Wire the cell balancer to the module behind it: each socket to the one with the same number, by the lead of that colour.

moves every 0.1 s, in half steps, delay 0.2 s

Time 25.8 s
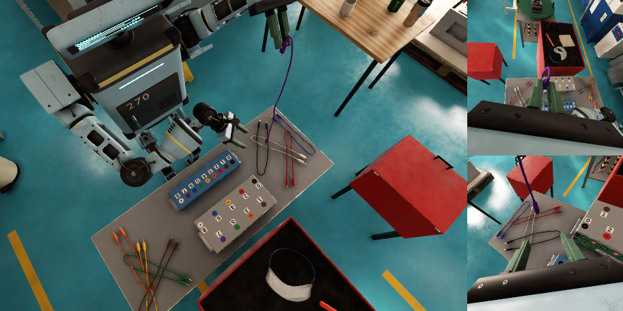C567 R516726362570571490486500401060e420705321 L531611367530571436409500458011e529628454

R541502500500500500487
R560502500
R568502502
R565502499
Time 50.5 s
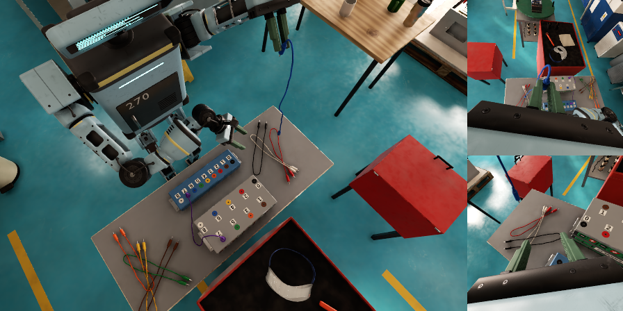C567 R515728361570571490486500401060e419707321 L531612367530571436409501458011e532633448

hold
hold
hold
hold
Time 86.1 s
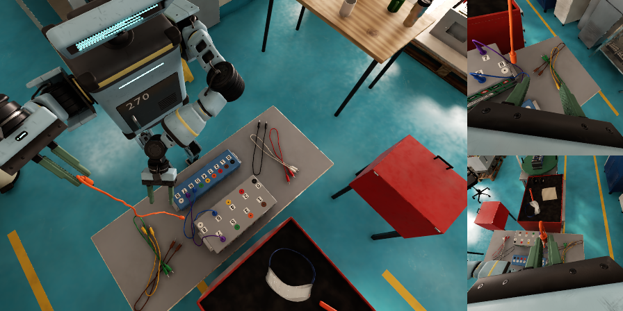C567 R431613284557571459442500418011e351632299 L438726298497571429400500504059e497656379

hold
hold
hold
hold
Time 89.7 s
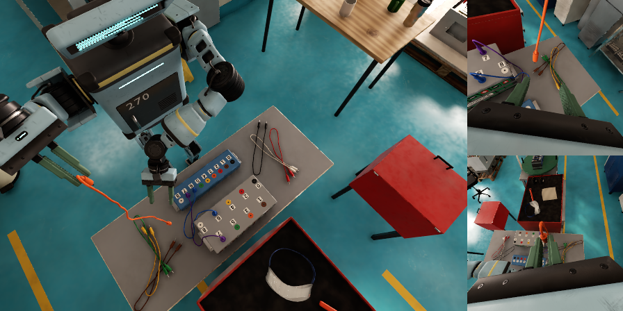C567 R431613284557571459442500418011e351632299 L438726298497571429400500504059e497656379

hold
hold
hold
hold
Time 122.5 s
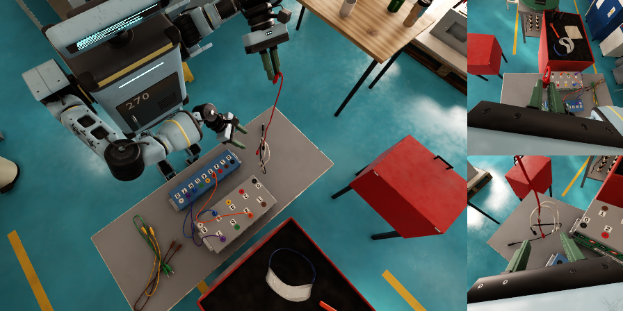C567 R516726363570571489485500401059e424668317 L531637368531571437410500457011e532635469

L500422500
L500448500
L500472500
hold
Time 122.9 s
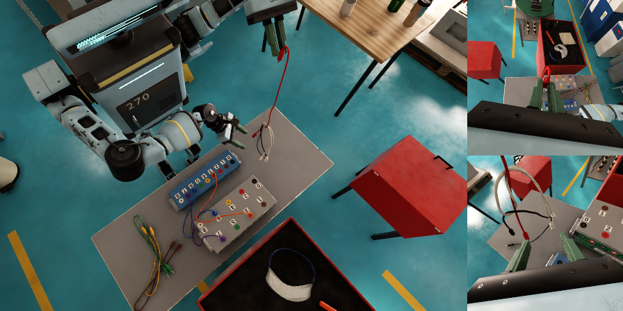C567 R516727363570571489485500401059e425668316 L531616368530571436409500458011e527626463

hold
hold
hold
hold
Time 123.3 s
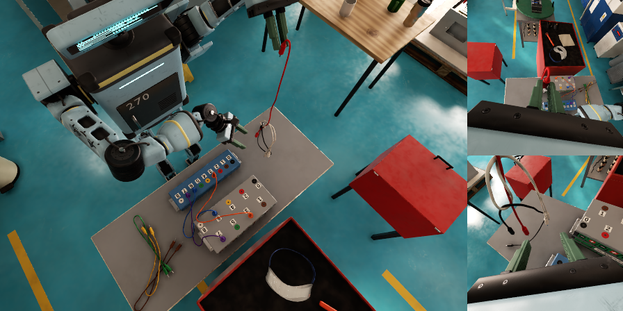C567 R516726363570571489485500401059e425668316 L530612368530570436409500458011e526624461

hold
hold
hold
hold
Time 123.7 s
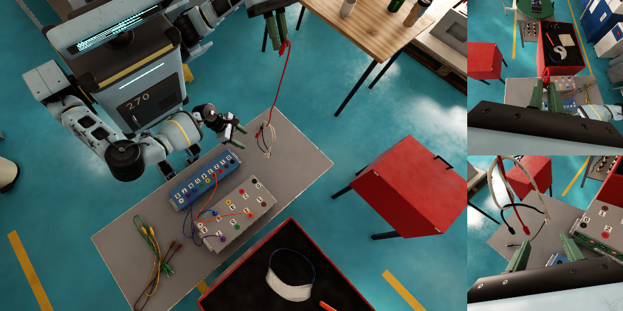C567 R516726363570571489485500401059e425668316 L530613368530570436409500458011e526624462

hold
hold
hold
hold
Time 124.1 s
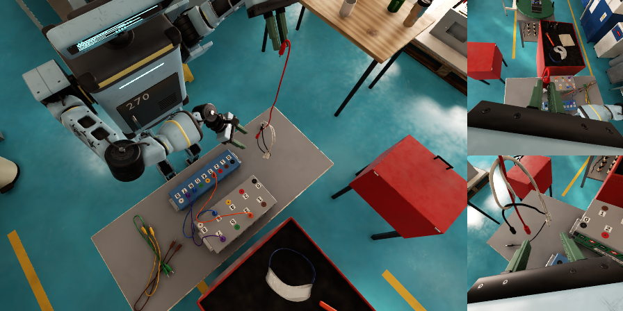C567 R516726363570571489485500401059e425668316 L531613368530571436409500458011e526624462

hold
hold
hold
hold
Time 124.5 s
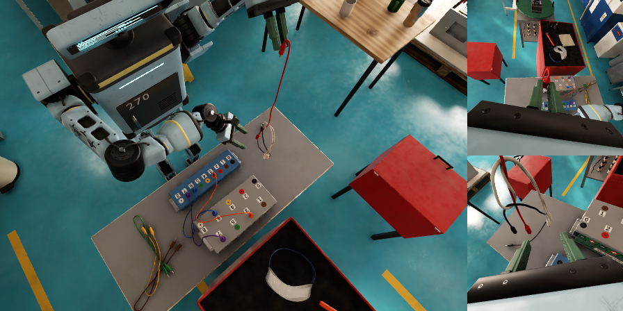C567 R516726363570571489485500401059e425668316 L531613368530571436409500458011e526624462

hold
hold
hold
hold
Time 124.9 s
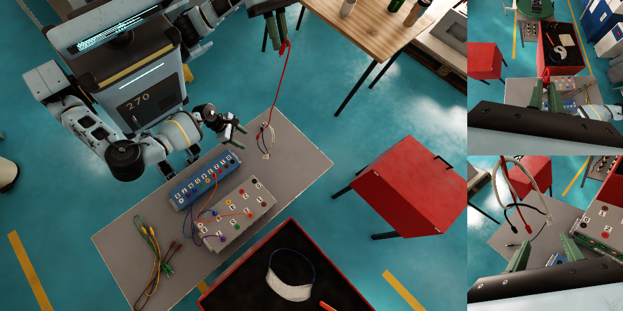C567 R516726363570571489485500401059e425668316 L531613368530571436409500458011e526624462

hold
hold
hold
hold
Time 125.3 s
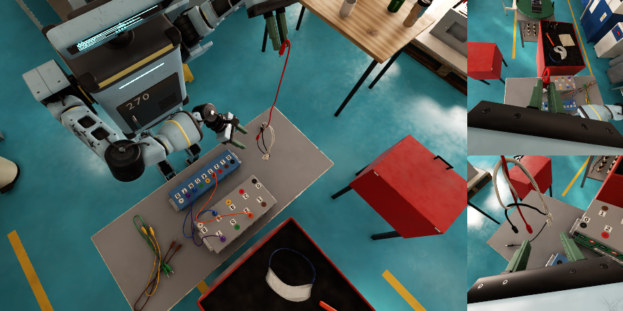C567 R516726363570571489485500401059e425668316 L531613368530570436409500458011e526624462

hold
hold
R508510494500494500500
R519524487500488500495
R526540478500482500500 L500500500
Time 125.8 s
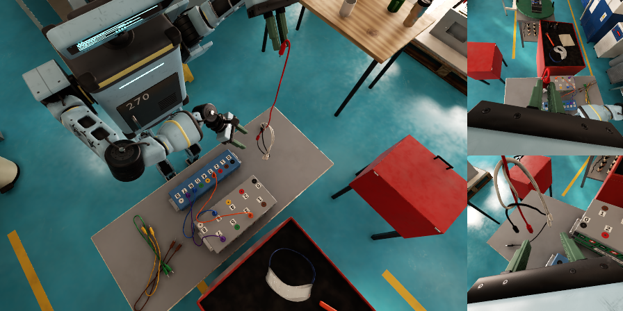C567 R516726363570571490486500401059e425668316 L531613368530570436409500458011e526624462

R534548474500478500496
R543550473502476501500e505522507
R549546478500478500500e513516519
R554528488500484500500
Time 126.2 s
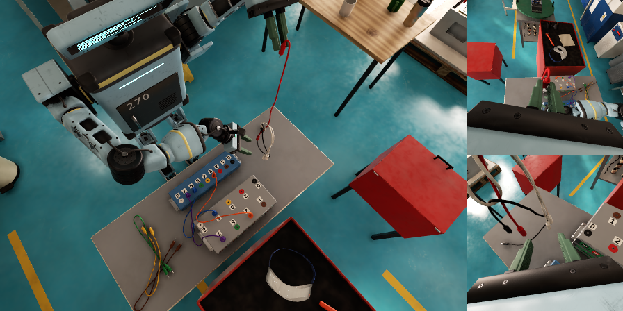C567 R523736358570571500500500400050e424673315 L530613368530571436409500458011e526624462

R555516496500492500500
R553504502
R547500505
R545498506
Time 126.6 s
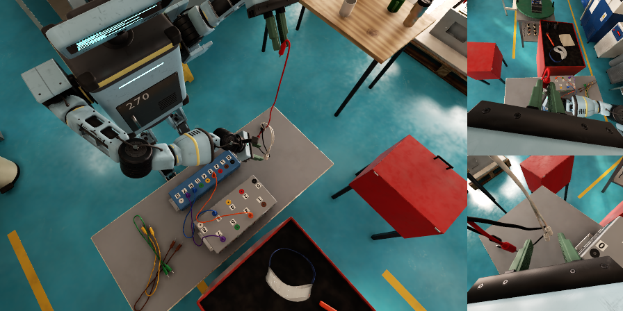C567 R533741355570571507510500400050e429676322 L531613368530571436409500458011e526624462

R537498505
R522500502
R507500501
hold
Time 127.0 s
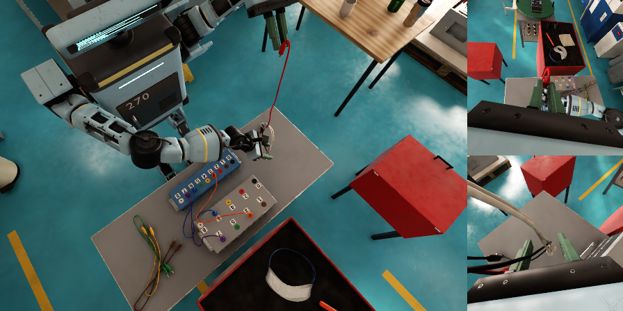C567 R543741356570571507510500400050e434679330 L531613368530571436409500458011e526624462

R498498499500500500460
R498500499500500500460
R501500498500500500460
R500500500500500500465
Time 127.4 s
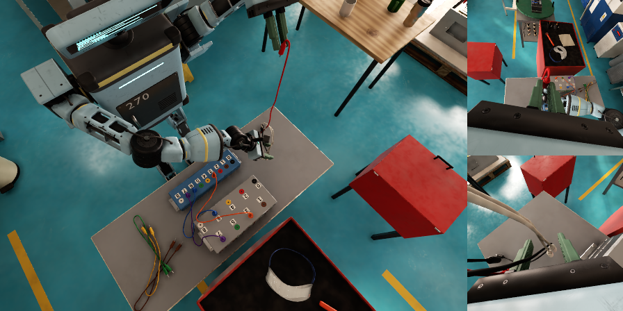C567 R543741356570571507510500400042e435680331 L530613368530570436409500458011e526624462

hold
R500500500
hold
Re498510499
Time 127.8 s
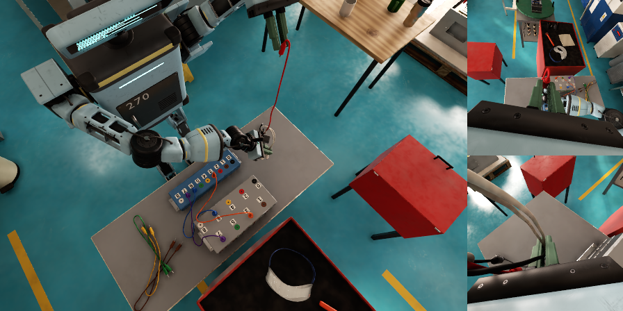C567 R544741356570571507510500400004e434680331 L531613368530570436409500458011e526624462

R502500501e494526495
Re492538494
R500500500e493540496
R500498500e490538500
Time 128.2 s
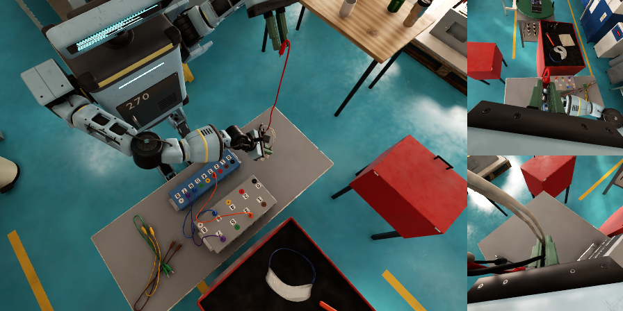C567 R544741356570571507510500400004e434683331 L531613368530571436409500458011e526624462

Re492538504
R499508502 L500490500498500499500
R500522500e496526507 L501472498493500496500e502502491
R502530501 L501454498487500494500e502500488
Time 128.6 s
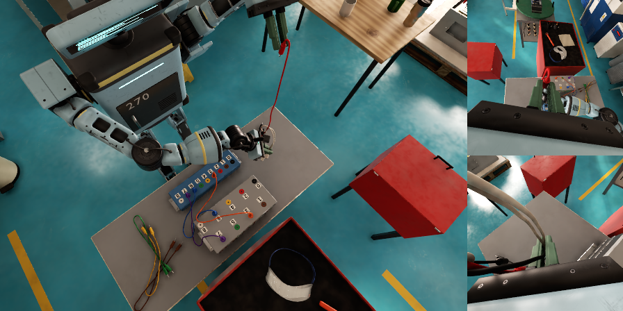C567 R544742356570571507510500400004e432691331 L530612368530570436409500458011e526624462

R502536501 L503446497485500493500
R500536500 L501438498484500492500
R498534499 L498434499484500492500
R499536502 L500434497482500493500
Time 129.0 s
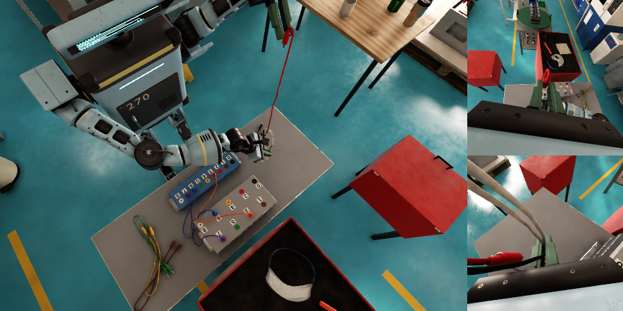C567 R544748356570571507510500400004e432696332 L531602368533563430409500458011e526623460

R500534500 L503436497481500492500
R500526500 L501436498482500490500e494490485
L501434498482498490500
L500434497481500492500
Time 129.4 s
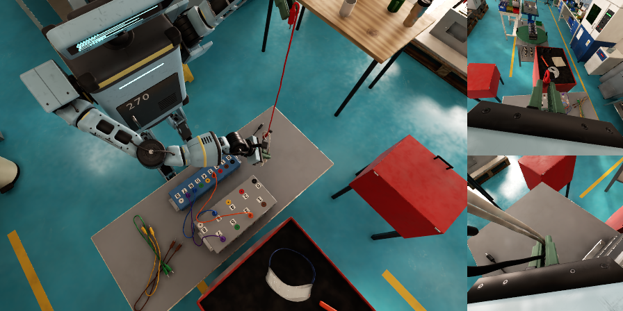C567 R544755356570571507510500400004e432700335 L531590367535553423409500458011e524620458

R500500500 L500436500484500492500
L501438498484500492500
L501438498484500492500
L501444498485500493500
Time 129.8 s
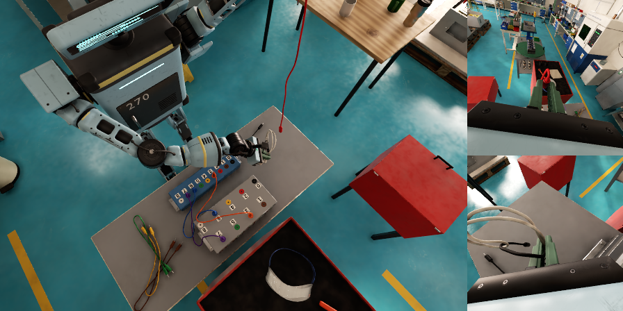C567 R544756356570571506510500400004e432701336 L531574367539539417409500458011e521617456

L501452498487500494500
L501468498491498495500
L500486500
hold
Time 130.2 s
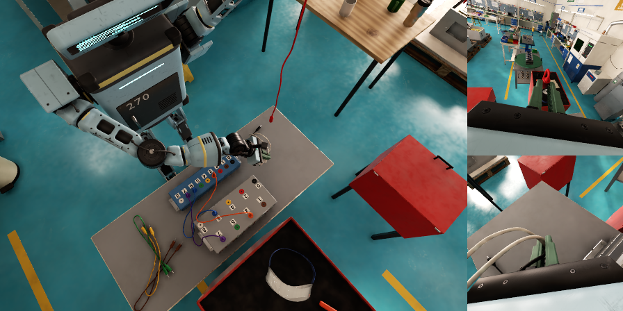C567 R544756356570571507510500400004e432701336 L531563367540528413409500458011e519614453

hold
L500500500
hold
hold
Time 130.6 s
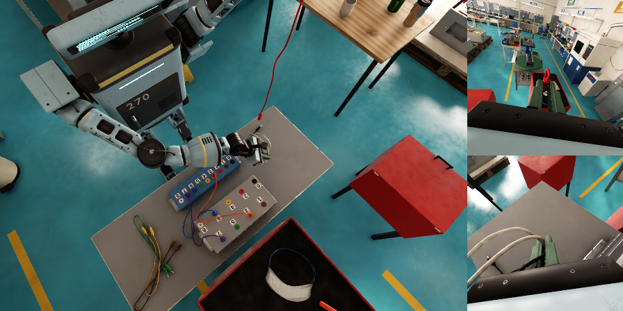C567 R544756356570571507510500400004e432701336 L531562367541527413409501457011e518613453

hold
hold
hold
hold
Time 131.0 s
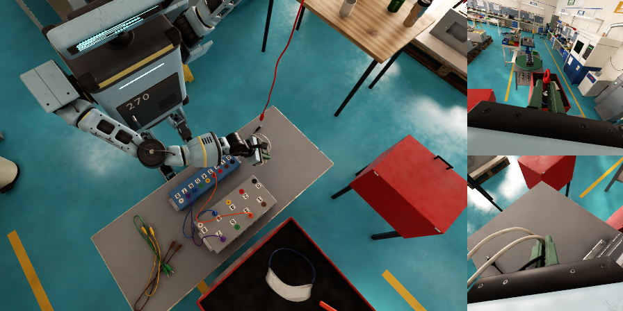C567 R544756356570571507510500400004e432701335 L531562367541527413409501457011e518613453

hold
hold
hold
hold
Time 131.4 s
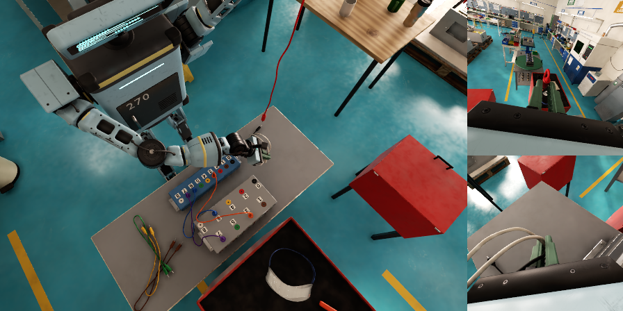C567 R544756356570571507509500400004e432701335 L531562367541527413409501458011e518613453

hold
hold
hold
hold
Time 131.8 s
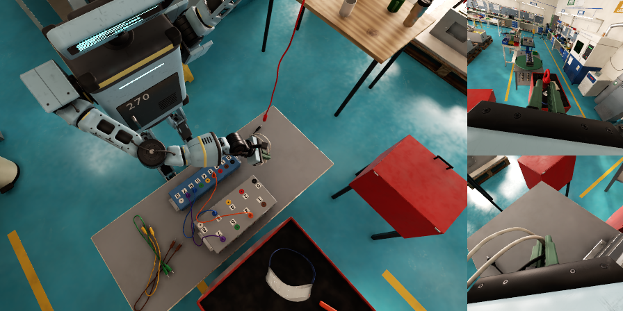C567 R544756356570571507509500400004e432701336 L531562367541527413409501458011e518613453

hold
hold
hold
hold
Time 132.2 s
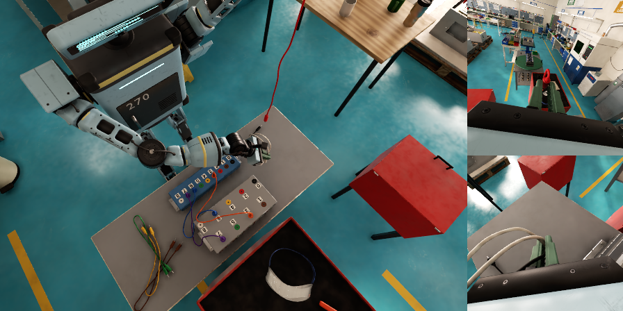C567 R544756356570571507509500400004e432701336 L531562367541527413409501457011e518613453

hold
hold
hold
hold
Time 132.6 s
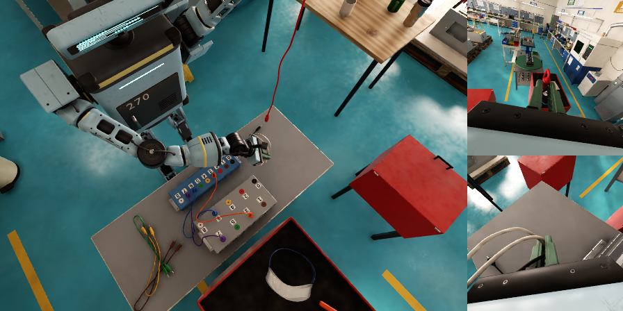C567 R544756356570571507510500400004e432701336 L531562367541527413409501457011e518613453

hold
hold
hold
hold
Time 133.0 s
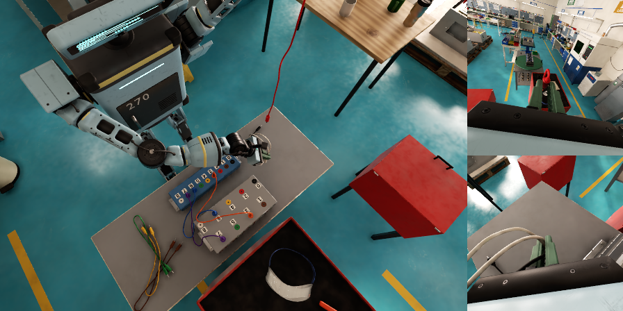C567 R544756356570571507510500400004e432701336 L531562367541527413409501457011e518613453

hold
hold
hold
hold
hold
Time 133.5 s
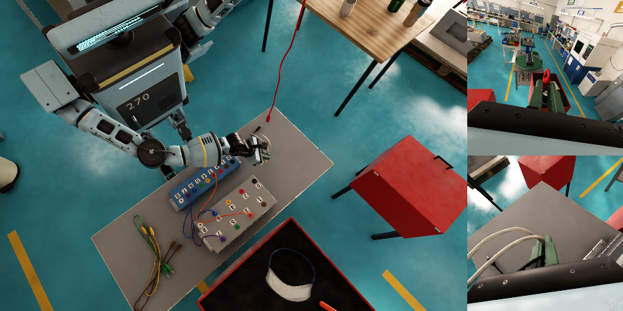C567 R544756356570571507510500400004e432701336 L531562367541527413409501457011e518613453

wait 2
R497500503
R485504519
R469510537
R461520553e483516486
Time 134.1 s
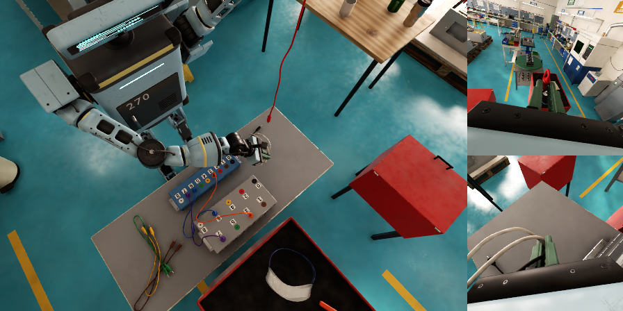C567 R543756357570571506509500400004e432701335 L531562367541527413409501458011e518613453

R458530561e485522496
R470540558e491530514
R485550550e497532529
R493548541e500528531
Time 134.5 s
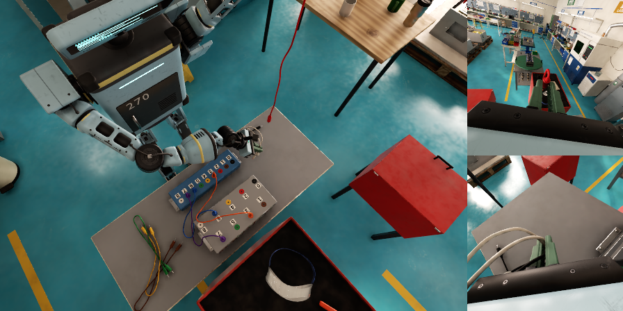C567 R535761368570571506509500400004e429705333 L531562367541527413409501458011e518613453

R494536529501498498540
R494522513500500500540
R498506506500500500540
R502498501500500500531
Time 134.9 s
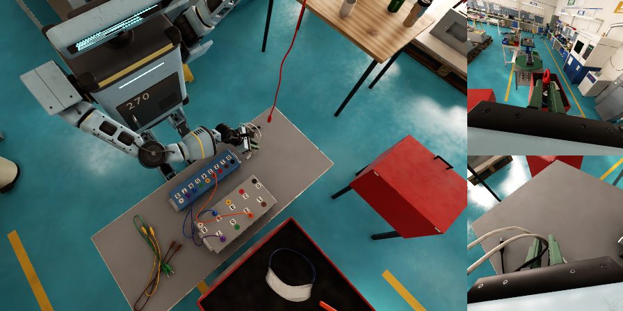C567 R533771376570571507510500400022e428711339 L531562367541527413409501457011e518613453

hold
R500500500
R497498497
R484484497
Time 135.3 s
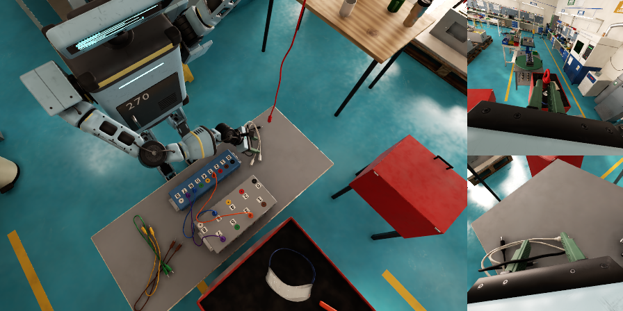C567 R533771377570571507510500400060e428711339 L531562367541527413409501457011e518613453

R471466497
R461452494
R456444490500502500500 L500502500502500501500
R461430481500508500500e483472452 L500520500505500504500
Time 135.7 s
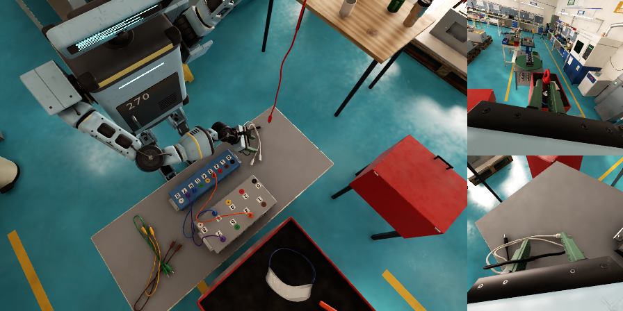C567 R529766376570571507510500400060e426711335 L531562367541527413409501458011e518613453

R469418475500514500500e489462457 L499542502511500506500
R476410470500518500500e492458462 L500566503516502508500
R480408465502520501500 L500586500522502511500
R481408463500520503500 L500592503525500510500
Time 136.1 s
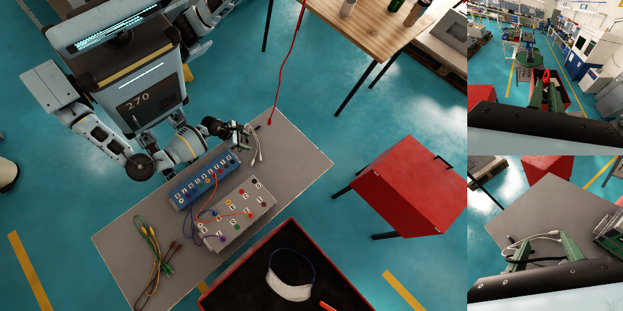C567 R521749372571570502502500400060e422705324 L531568367540533415409500458011e519614454

R481416466499518502500 L497596503527500512500
R486436476500514500500 L497596503525500513500
R491458482500510500500 L497596503525500513500e515522513
R498478490 L497592503524500512500
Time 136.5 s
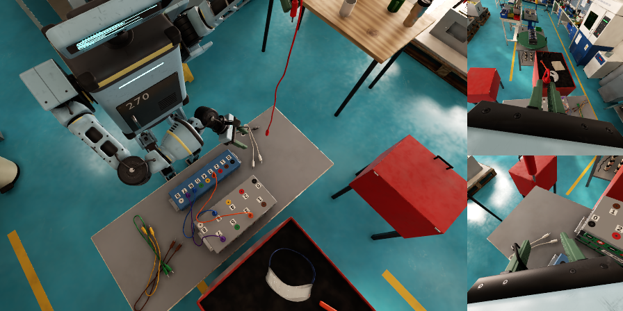C567 R517730364570571492489500401060e421697318 L531589367536552422409500458011e524620456

R500490497 L499584504522500511500
L500568503519500508500
R500500500 L499546502513500506500
L499524502
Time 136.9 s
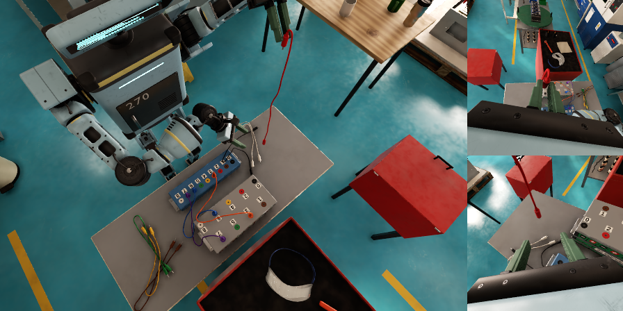C567 R516726362570571490486500401060e421694317 L531606368532566432409500458011e527625458

hold
hold
hold
hold
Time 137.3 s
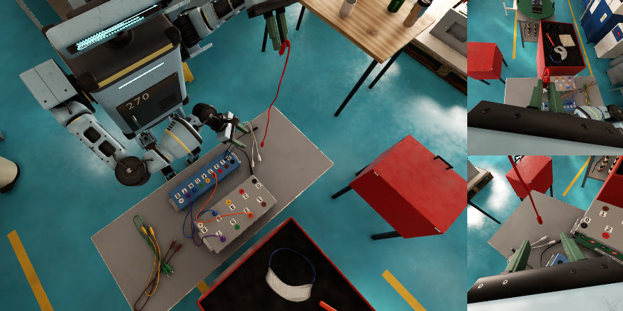C567 R516726362570571490486500401060e421694317 L531613368530570436409500458011e529627458

hold
hold
L500498500
hold
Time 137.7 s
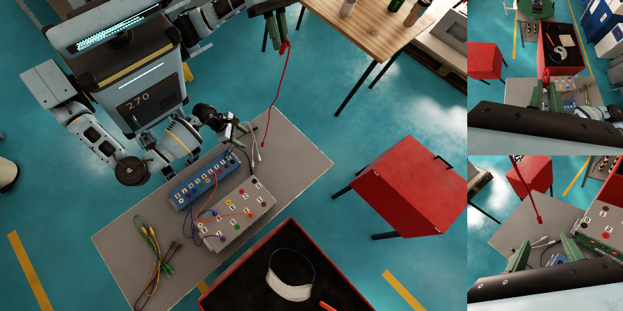C567 R516726362570571490486500401060e421694317 L531613368530570436409500458011e529627458

L498498499
hold
hold
hold
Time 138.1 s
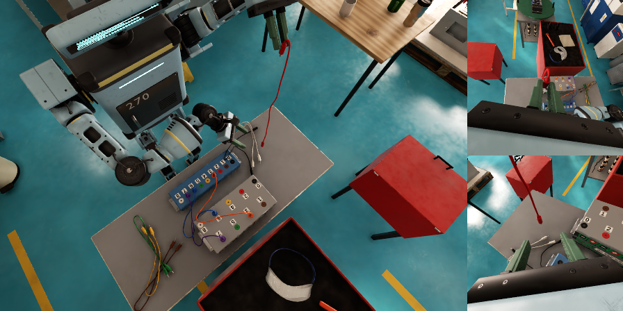C567 R516726362570571490486500401060e421694317 L531612368530570436409500458011e529627458

hold
R516512500500500497495 L500500500502502501500
R533528501500500497488
R549540504500500497500e521512528
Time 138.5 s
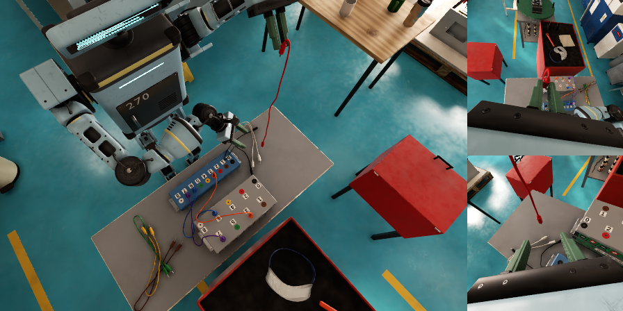C567 R516726362570571490486500401060e421694317 L531612368530570436409500458011e529627458

R557544503500500497500e525512536
R557534500500500497500e525510536
R551520498500500497500e523502535
R542508496
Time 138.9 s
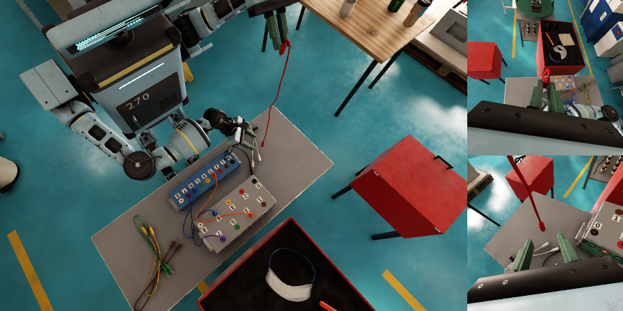C567 R527735363571570489485500401048e425697323 L531612368529571436409500458011e529627458

R535500495500500500497
R520500498500500500500
R507500498
hold
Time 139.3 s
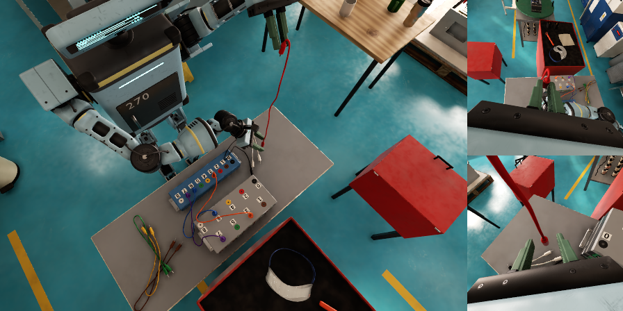C567 R535737362571569489485500401045e430697329 L530612368529571436409500458011e529627458

R498500499500500500460
R500500500500500500460
R500500500500500500469
hold
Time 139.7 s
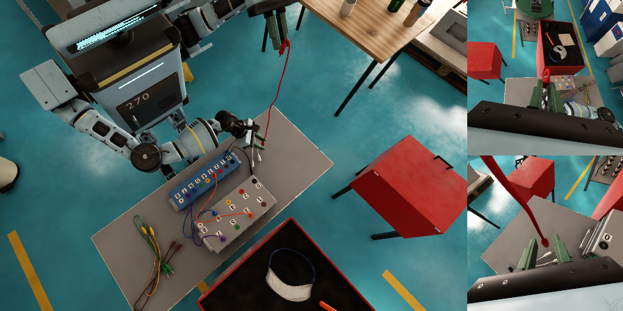C567 R536737362572569490485500401031e430697330 L530612368529571436409500458011e529627458

hold
hold
R500500497 L500504500
R493498484500506500500 L500522503504500501500
R484494466500510500500 L503544505507502504500
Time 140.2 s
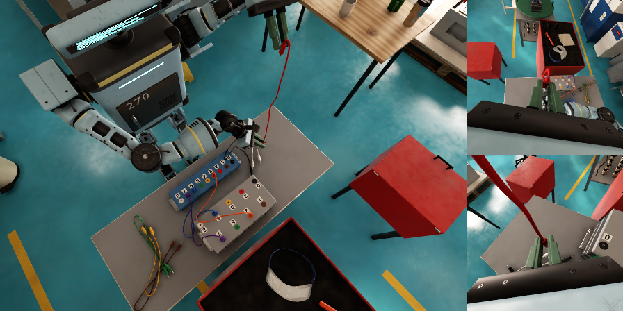C567 R536737362572569490485500401011e430697330 L531612368529571436409500458011e529627458

R473490444500516500500 L505570507512502507500
R465486427500520500500 L504590508516504508500
R461484419502524501500e469492453 L504600511519504508500e516534518
R458484413500526503500e467488455 L504606511519504508500e515534520
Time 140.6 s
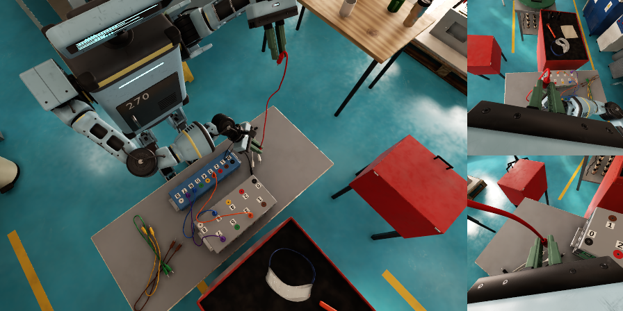C567 R532736355571569484478500402011e427697325 L531621369527575439409500459011e531631460

R458484413500526503500e466490459 L503606513519504508500
R458484413500526500500e465492461 L505606512519504508500
R459486412500526500500e464492462 L507606511519502508500
R459490414502524501500 L504606511519502508500
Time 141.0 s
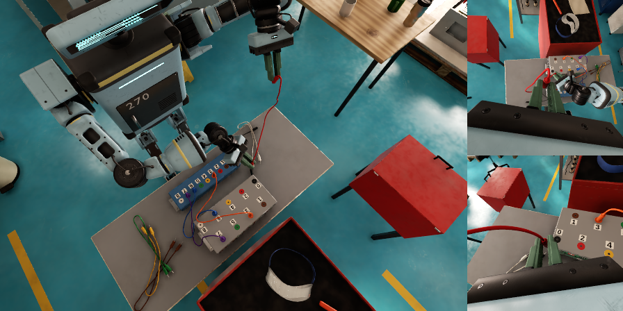C567 R522731334565570471459500409011e420695316 L532647372520585451407500462011e534639464

R465508430502520501500 L503604513519504508500
R472532449500516500500 L505606512519504508500
R486550473 L505600512519504508500
R498556490 L505590512518504507500e506522499
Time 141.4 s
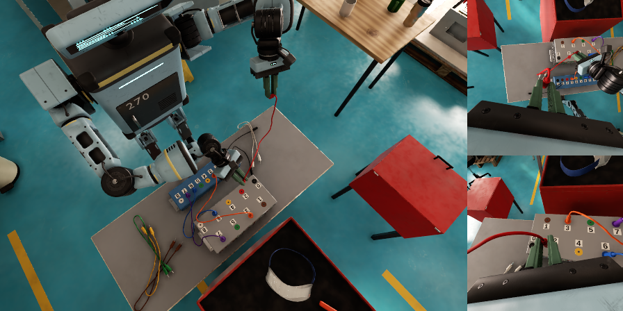C567 R515731318560571462445501416011e412695309 L533667374514592462407500464011e537647465

R501552498 L504568508513502503500
R500542503500500500500 L501546506509500502500
R499526502 L500526503
L502510501502500501500
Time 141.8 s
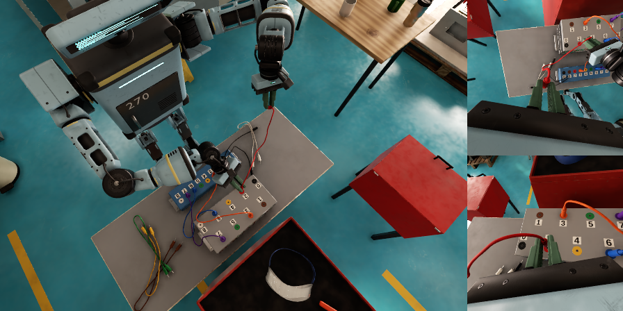C567 R513743315558570459442500418011e410701309 L534688376509596475406500466011e539652465

R500500500
hold
hold
R503510500500500503500 L495486493494500498500
R506518502502500504500 L490472487487498494500
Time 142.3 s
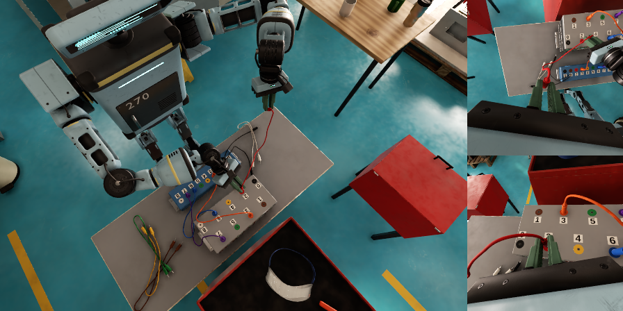C567 R513745315558570459442500418011e409703310 L534690377508597476406500466011e539654465

R503520503e509502505 L485458480479494491500
R502518501 L482446475474492491500
R500518500 L477436471470492489500
R500522500 L477432468467492486500e493478505
